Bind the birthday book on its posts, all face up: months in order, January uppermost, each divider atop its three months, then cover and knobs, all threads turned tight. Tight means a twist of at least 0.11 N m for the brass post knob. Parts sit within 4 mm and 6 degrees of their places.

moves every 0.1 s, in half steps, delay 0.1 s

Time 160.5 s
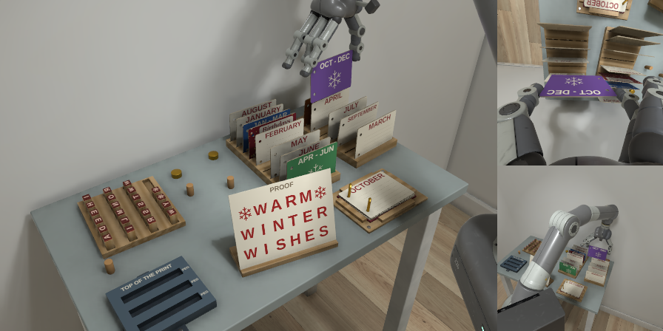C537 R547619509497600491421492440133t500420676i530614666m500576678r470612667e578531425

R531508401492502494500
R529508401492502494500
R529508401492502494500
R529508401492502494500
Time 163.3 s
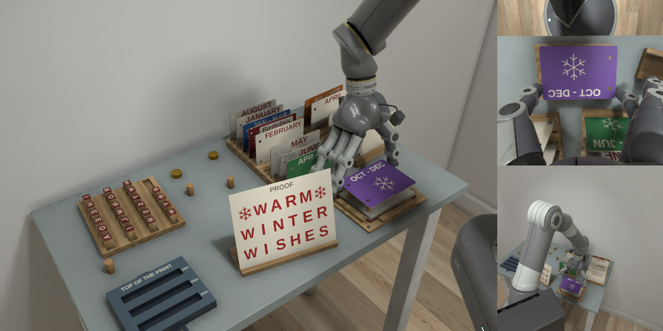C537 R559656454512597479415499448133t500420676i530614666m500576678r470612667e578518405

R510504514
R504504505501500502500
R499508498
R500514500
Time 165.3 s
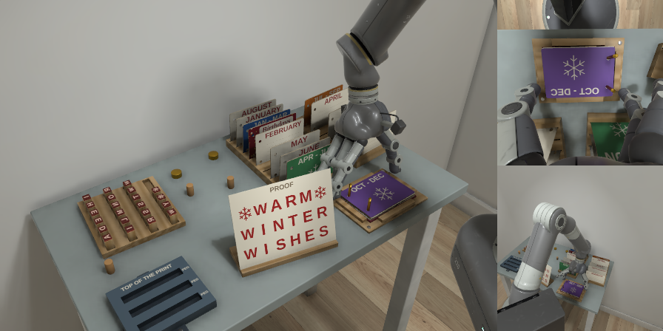C537 R561663456511597479414498448146t500414676i530624657m500584678r470621660e576521410

R500496500r500505496
R500478500503500503500
R501454498508500506500r500503497
R503426497514498511500
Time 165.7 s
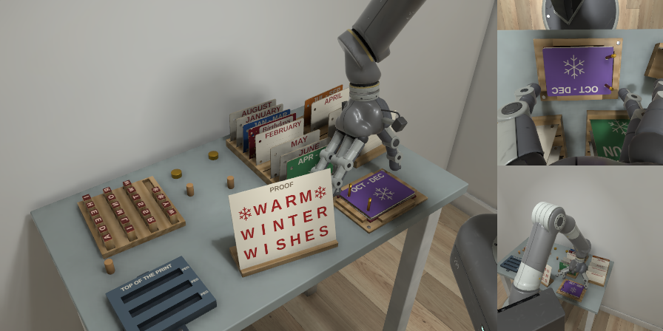C537 R561660456510598480414498448146t500414676i530624657m500584678r470624657e578520409

R502406501517498516500
R503402518517498516500
R506410540515496514500
R509440570509494510500
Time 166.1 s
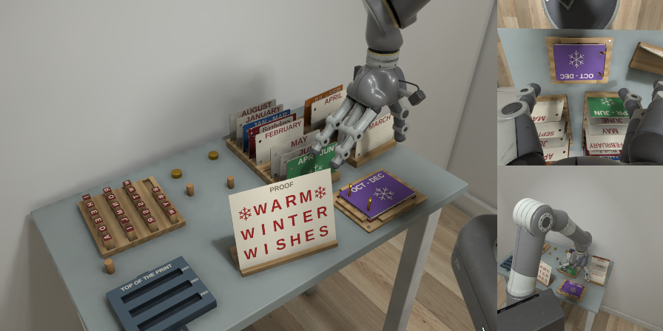C537 R561640459499600493416496446146t500414676i530624657m500584678r470625657e588510392

R510470595504494507500
R510492608499494504500
R512500609499492502500
R513502607501492502500
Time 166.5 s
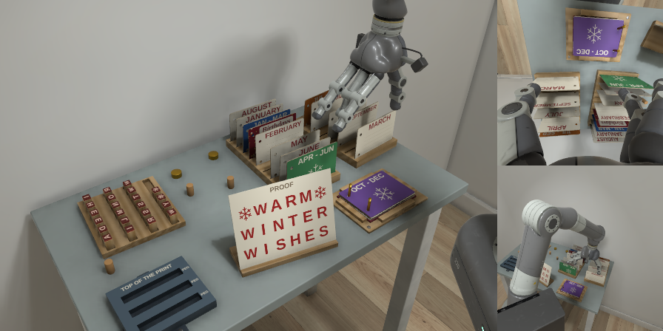C537 R563633479494600495419493442146t500414676i530624657m500584678r470625656e589512398

R510504602501494502500
R503518579501496502500
R497532551
R495526525
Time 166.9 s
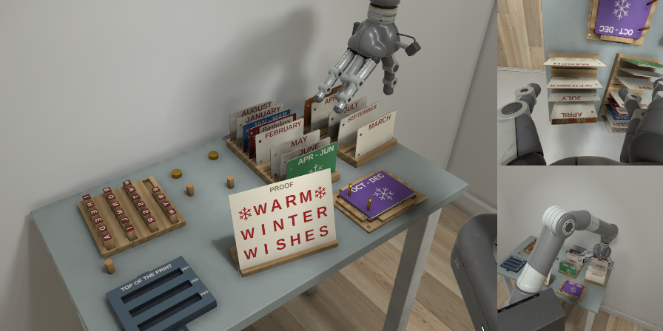C537 R565636499493600494422491439146t500414676i530624657m500584678r470625656e586521415

R496514507
R498506501
R498506501
hold
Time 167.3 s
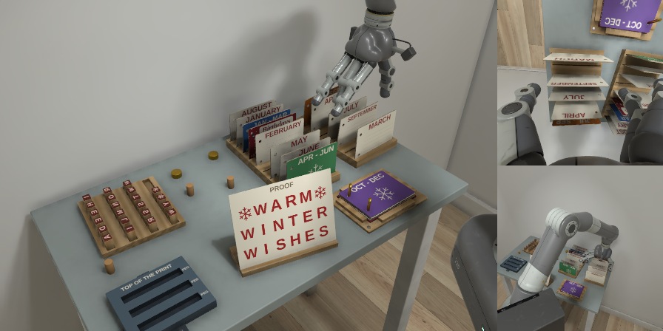C537 R564639501493600495422491439146t500414676i530624657m500584678r470625656e585524419

hold
hold
R500516500500498500500
R500534500
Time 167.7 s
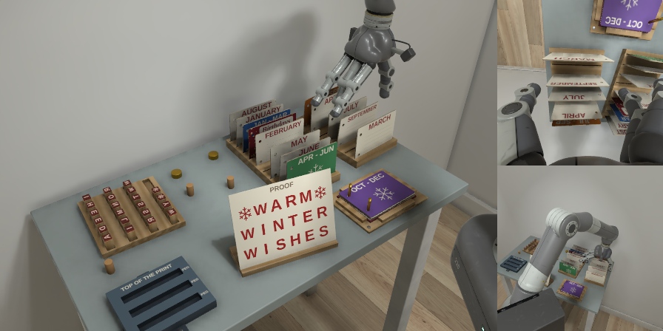C537 R564640501493600495422492438146t500414676i530624657m500584678r470625656e585524419

R500542500
R500536500500498500500
R499522498
hold
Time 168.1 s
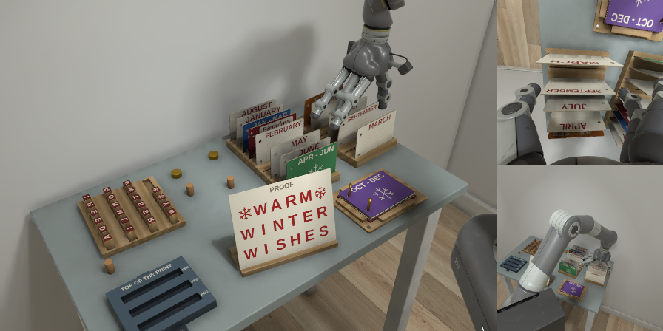C537 R564648501493600494423491437146t500414676i530624657m500584678r470625656e584527422

hold
Rt500504500m500496500
R500500500t500512500m500488500
Rm500488500
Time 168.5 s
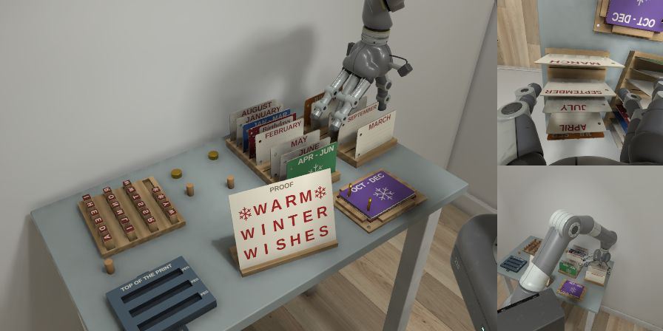C537 R564648501493600495423491437141t500417676i530624657m500581678r470625656e584527422

Rt500503500m500499500r500499501
Rt500498501i500496504m500497502r500495504
Ri500495505r500493506
Rt500502501i500493506m500493501r500493506
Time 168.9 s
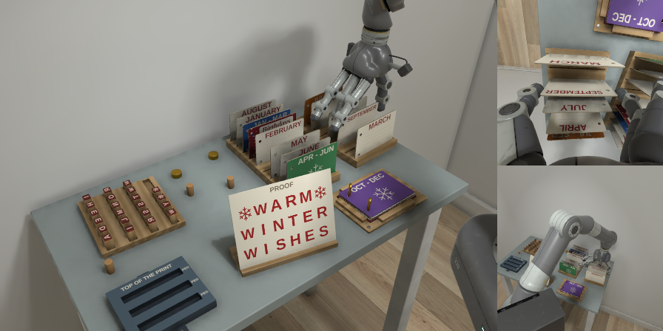C537 R564648501493600495423491437135t500419676i530623658m500577678r470622659e584527423

Rt500504500m500495500r500493505
Rm500497500r500494505
R500496500i500497502r500495503
R500476500t500503501i500496503m500496501r500497502
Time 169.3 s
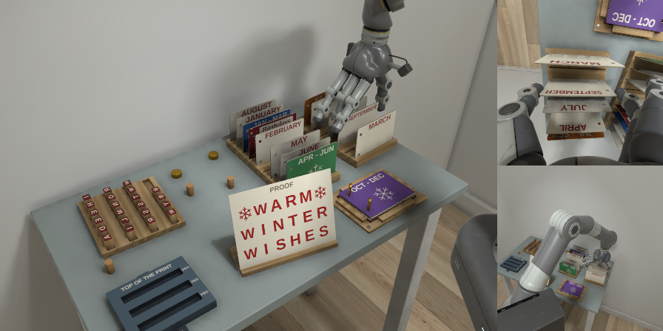C537 R564648501493600495423491437133t500420676i530617664m500576678r470614665e584527422

R500452500i500496503
R500424500
R499406498
R501396496
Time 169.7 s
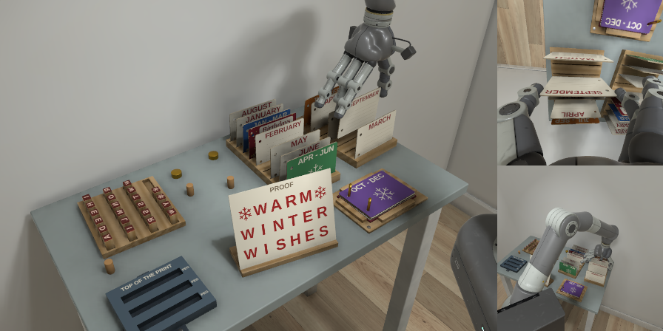C537 R564636501493600495423492437133t500420676i530613667m500576678r470612667e585524419

R500402485498500499500
R502442451494502495500
R504484415491504492500
R504510396489504491500
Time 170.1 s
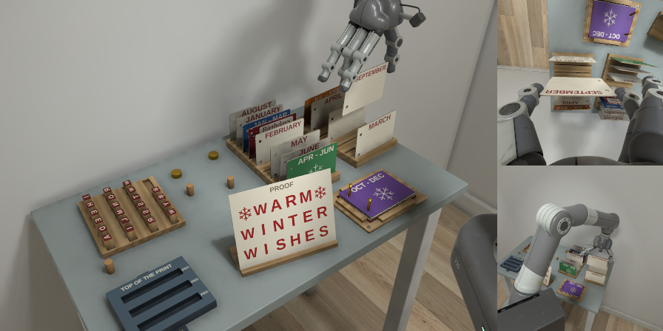C537 R565620494495600493422492438133t500420676i530612667m500576678r470612667e587518409

R504520394489504491500
R504526396489504491500
R506526394489502491500
R506526394489502491500
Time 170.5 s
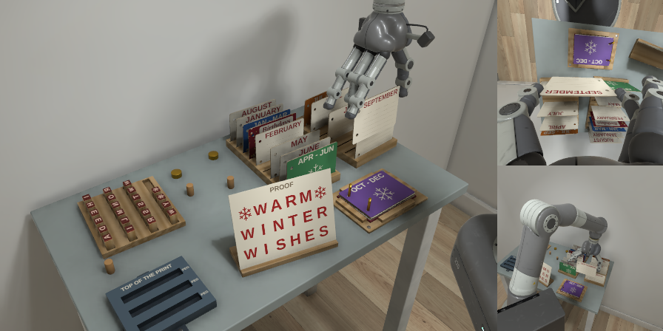C537 R566624471501599486420493441133t500420676i530612667m500576678r470612667e589512397

R504526396489504491500
R503534399489504491500
R504542409489504493500
R501558441493502496500
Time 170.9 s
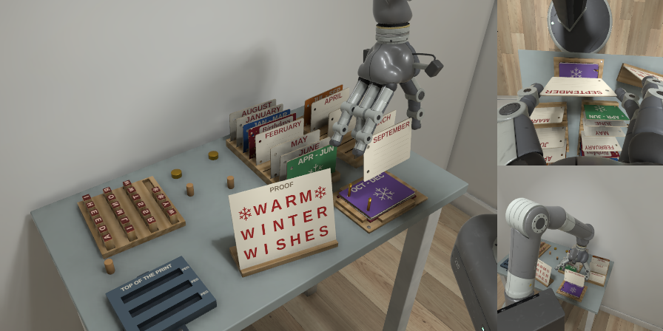C537 R567631448507598479418494444133t500420676i530612667m500576678r470612667e591508387

R498568480
R490556509498502499500
R483536526
R476526532502502499500e484518543
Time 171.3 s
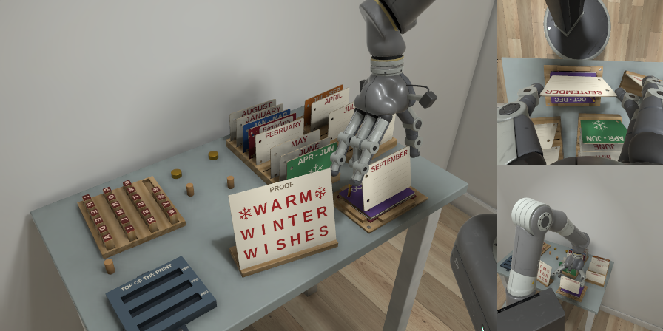C537 R565643445509597476417494445133t500420676i530612667m500576678r470612667e588510391

R475526535501504498500
R478532532503504497500
R482538524503504497500
R488542514505502496500
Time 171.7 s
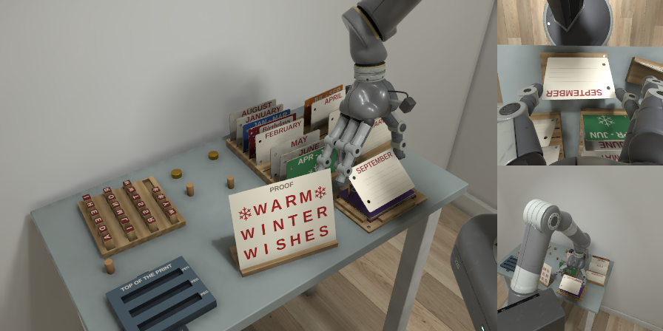C537 R561650452511597477415497447133t500420676i530612667m500576678r470612667e583514401

R491540511505502496500
R495524504
hold
R502498499
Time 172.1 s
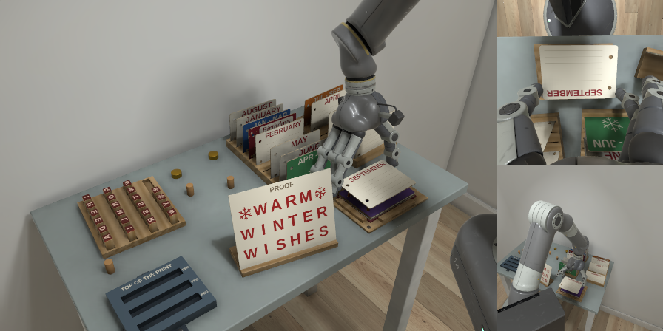C537 R559656454512597479415500448133t500420676i530612667m500576678r470612667e579518406

hold
R501500502
R507502510
R513502517498498501500
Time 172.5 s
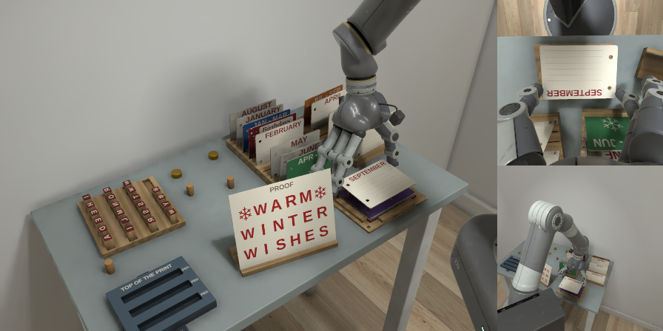C537 R559656454512597479415500448133t500420676i530612667m500576678r470612667e579518406

R510504514
R504506505
R500508500
R500514500
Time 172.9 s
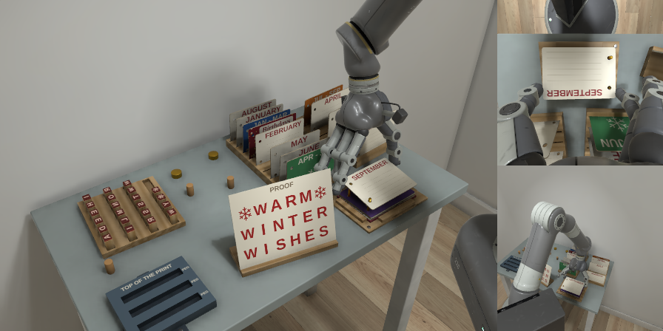C537 R561657456512597478415499447133t500420676i530612667m500576678r470612667e579519408

R500524500
R499530498t500502500i500499500m500496501
R500520500t500501500i500499500m500499500
R500508500t500499500i500501500m500501500
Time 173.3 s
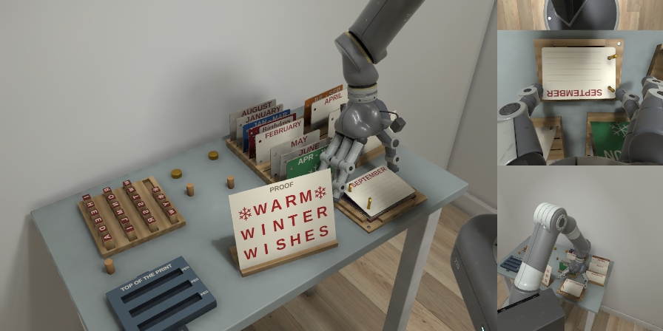C537 R561663456512597478415499447133t500420676i530611667m500576678r470612667e577521411

Rt500498500m500502500
Rt500496500m500503500
Rt500495500m500504500
Ri500505496m500505500r500506496
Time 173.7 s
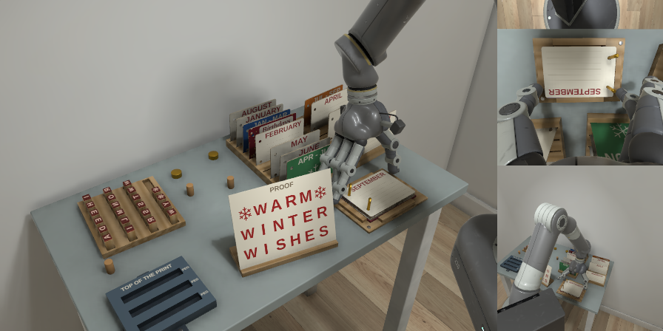C537 R561663456512597478415499447139t500417676i530613667m500580678r470612667e577521411

Ri500508493m500503500r500509493
Ri500509492r500509493
Ri500509492r500507494
hold
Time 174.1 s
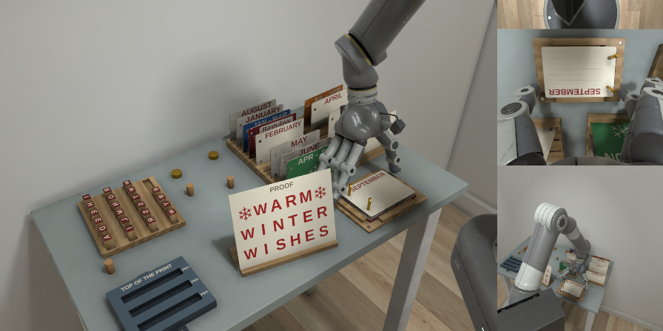C537 R561663456512597478415499447146t500414676i530617664m500583678r470621660e577521411

Ri500509492r500503498
Ri500505496
Ri500505496
hold
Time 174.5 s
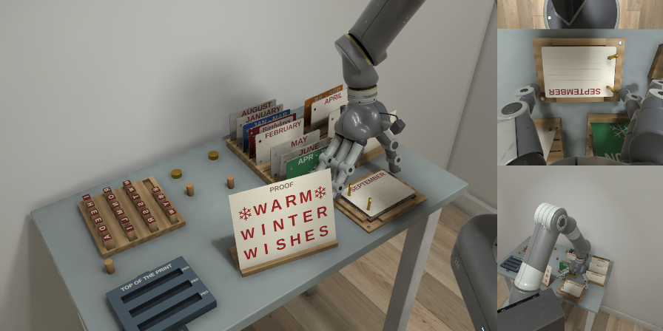C537 R561663456512597478415499447147t500414676i530623659m500583678r470625657e577521411

R500496500501500502500
R500478500506500505500
R501454498509500508500
R503424495514500511500
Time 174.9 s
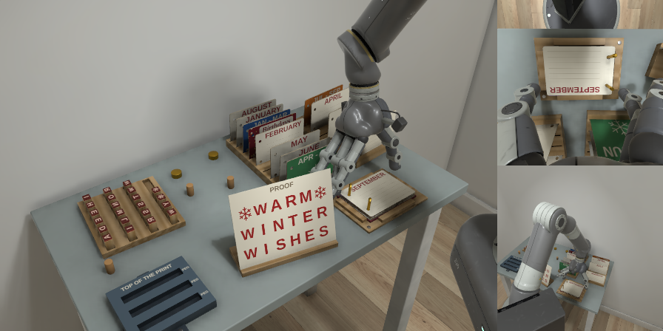C537 R561660456510598481415498447147t500414676i530623658m500583678r470625657e579520409

R500406500517500514500
R486402510517500516500
R470412526515500514500
R445440546509500510500
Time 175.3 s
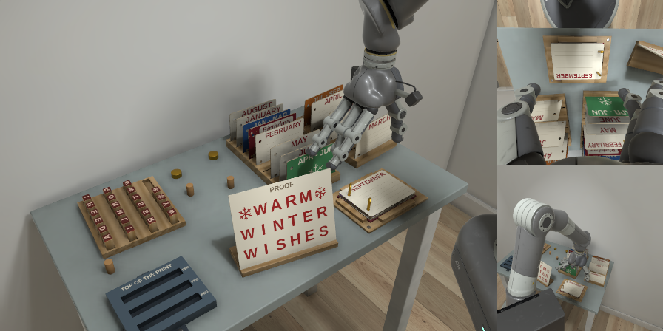C537 R559640458499600494415496447147t500414676i530623658m500583678r470625657e588510392

R427470562504498505500
R419490570
R417498571501500502500
R418500569
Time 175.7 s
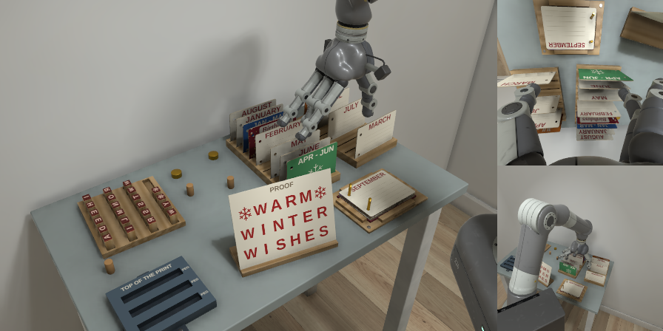C537 R543633472496600496416494446147t500414676i530623658m500583678r470625657e585512396

R416502569501500502500
R417502571499500502500
R417502571
R418500569501500504500
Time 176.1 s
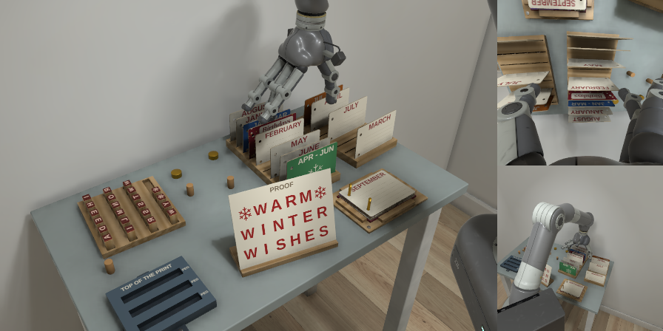C537 R525633487495600495416493447147t500414676i530623658m500583678r470625657e574522410

R418500569
R419500570
R422506567501500502500
R441520553
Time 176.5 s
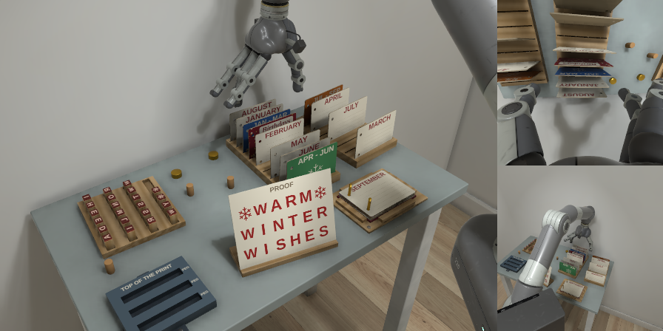C537 R507633502494600495416492446147t500414676i530623658m500583678r470625657e563536423

R463530538
R483524520
R494514508
R499506502
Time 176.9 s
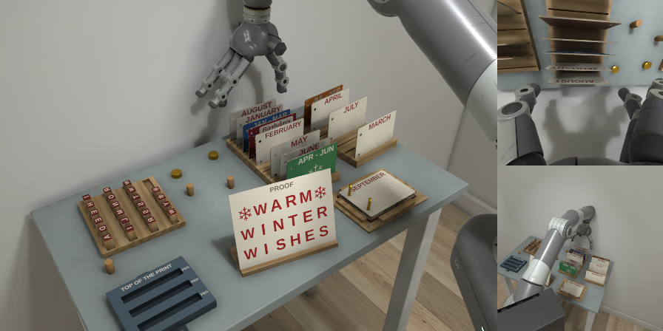C537 R499638509494600495416492447147t500414676i530623658m500583678r470625657e557550431

R499504502501500502500
hold
hold
hold
R501518496500498500500
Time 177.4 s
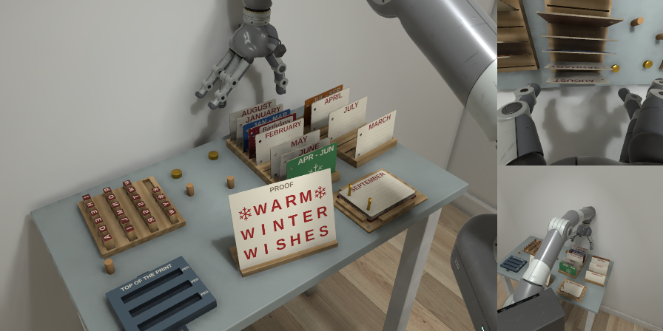C537 R499639510493600495416491447147t500414676i530623658m500583678r470625657e557551432

R502536493
R505542494
R505538494
R501524496
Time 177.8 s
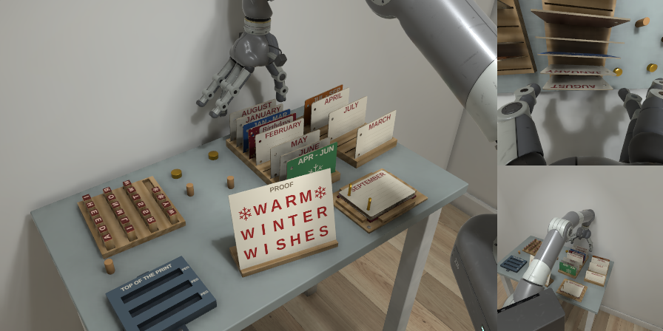C537 R500645509493600495416491446147t500414676i530623658m500583678r470625657e557551432

R499508498
hold
Rt500505500m500495500
Rt500512500m500487500
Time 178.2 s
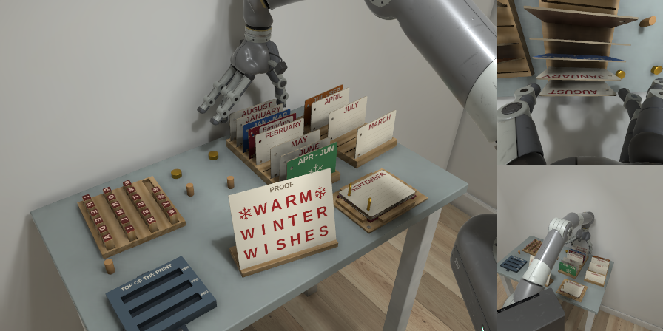C537 R500648508493600495416491446147t500414676i530623658m500583678r470625657e556552432

Rt500512500
Rt500507500m500499500
Rt500498501i500500499m500495502r500499501
Ri500498502r500496503
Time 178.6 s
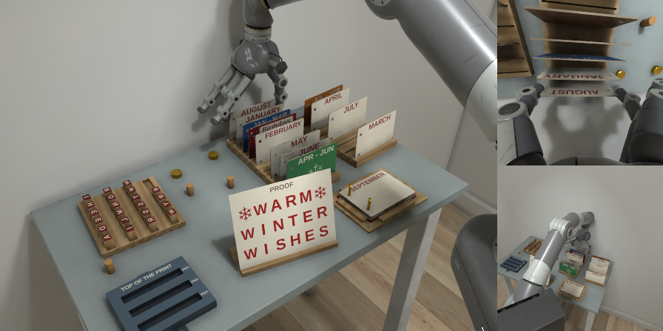C537 R500648508493600495416491446133t500422675i530623658m500578677r470625657e556552432

Rt500500501i500497503m500491502r500495504
Rt500503501i500498502m500494501r500495504
Rt500504501r500493506
Ri500498501r500493506
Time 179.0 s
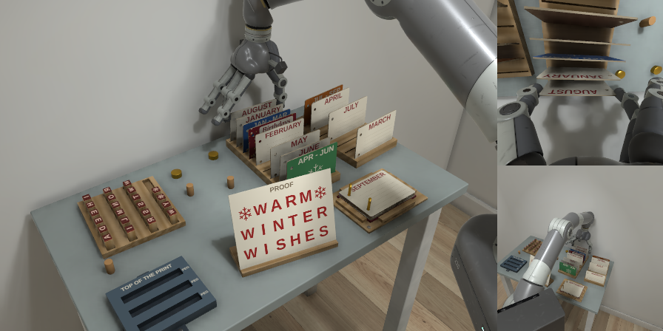C537 R500648508493600495416491446133t500418676i530619662m500575678r470620661e556551432

Ri500499501r500496503
R500496500r500501499
R500478500
R500454500
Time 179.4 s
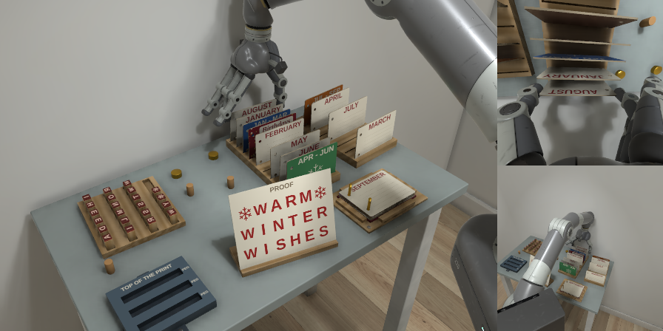C537 R500648508493600495416491446133t500419676i530616665m500575678r470612667e557551432

R500428500
R499410498
R501400498
R508404491
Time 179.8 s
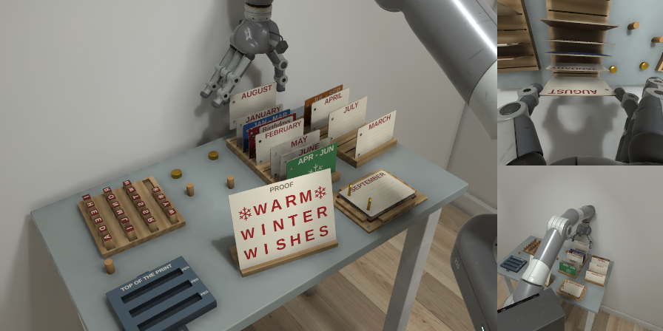C537 R500634508492600495416491446133t500419676i530617664m500575678r470613667e558547430

R529430472498498499500
R553460448494498495500
R568486434494500493500
R573502430494500493500
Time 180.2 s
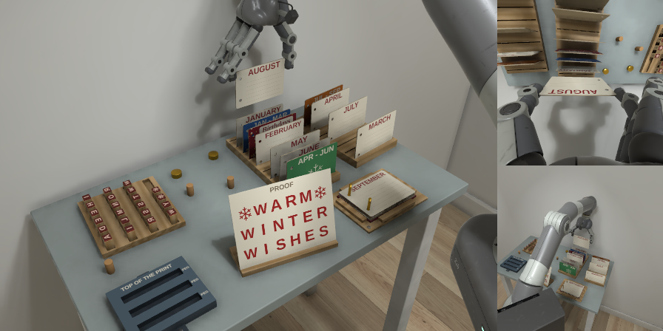C537 R506618502494600494417491445133t500419676i530617663m500575678r470613667e563537423

R574508427492498494500
R574508427492498494500
R574510427492500494500
R574510427492500494500
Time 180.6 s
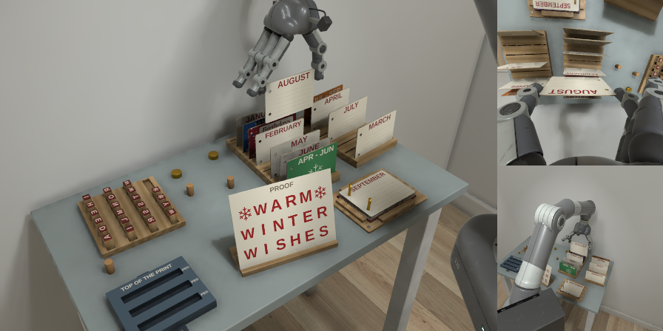C537 R522619486497599490417492445133t500419676i530617663m500575678r470613667e572523412

R575508429492498494500
R575508429492498494500
R574510427494500493500
R574510427494500493500
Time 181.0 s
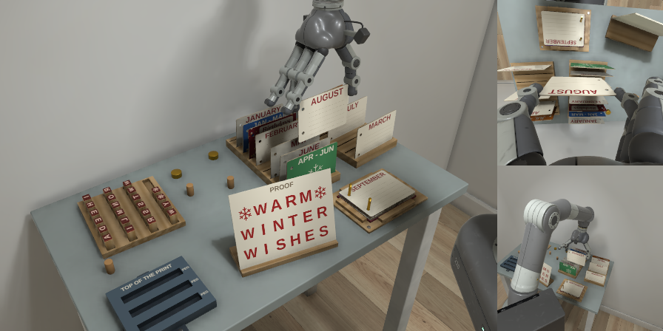C537 R538621471501599485417492444133t500419676i530617663m500575678r470613667e581515400

R575508429492500494500
R575508429492500494500
R575514429492498494500
R569522431492498494500
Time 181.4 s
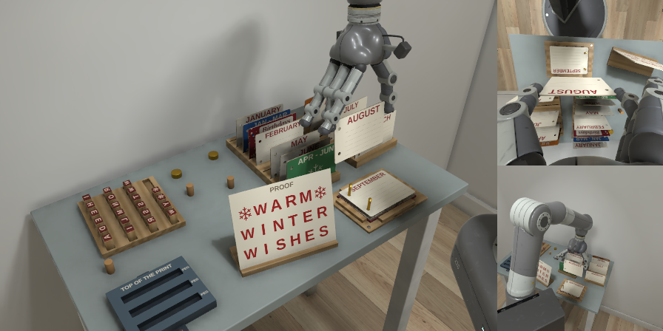C537 R555623455504598481417493445133t500419676i530617663m500575678r470613667e589509389

R553548448494500493500
R534574469
R513580488497500497500
R501566502
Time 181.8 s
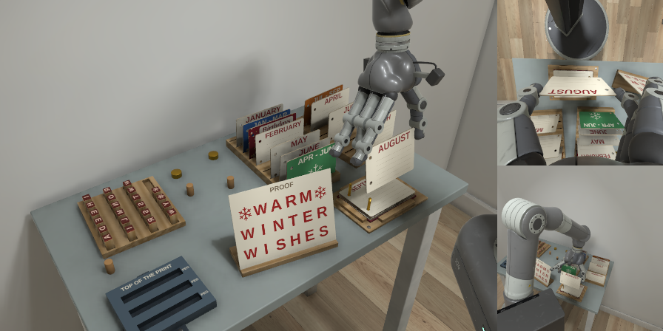C537 R567633443508597477417494445133t500419676i530617663m500575678r470613667e591508385

R488546516
R480528529502502499500
R475524535502504499500
R476526532502504499500
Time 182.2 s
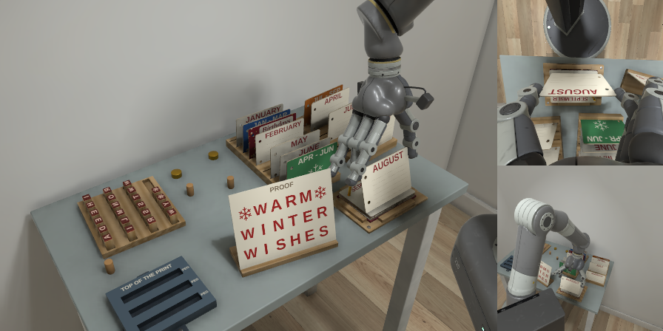C537 R565644446509597477417494445133t500419676i530617663m500575678r470613667e586511394

R479532527503504497500
R484536522505504496500
R488540516505502496500
R493538511503500497500
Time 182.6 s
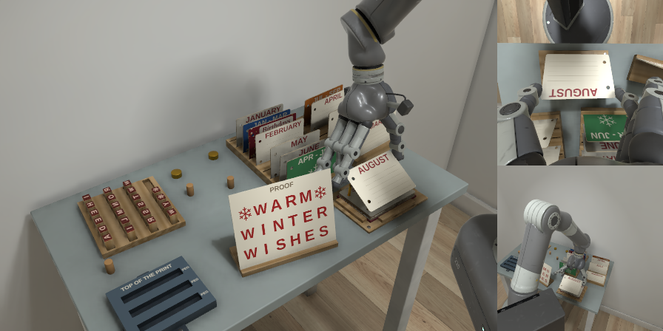C537 R560651452510597478415497448133t500419676i530617663m500575678r470613667e581516402

R497524503501500498500
hold
hold
R500498500
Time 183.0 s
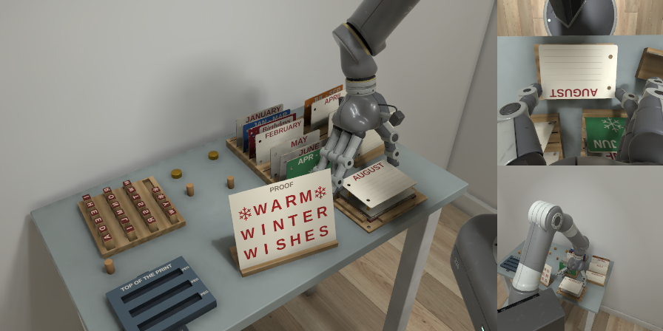C537 R559657454512597479415499448133t500419676i530617663m500575678r470613667e578518406

R501500502
R505502509
R511502515501498502500
R508504512
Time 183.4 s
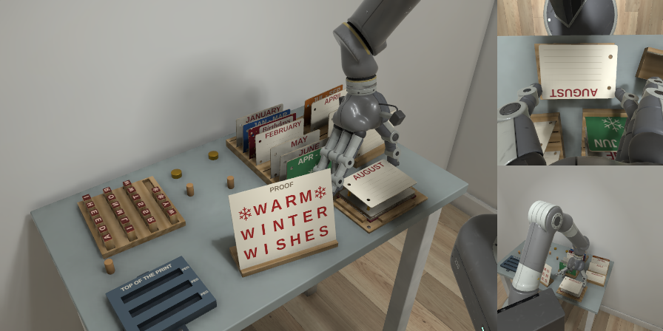C537 R560657455512597479415499448133t500419676i530617663m500575678r470613667e578518406

R504506505
R498508501
R498514501
R500524500
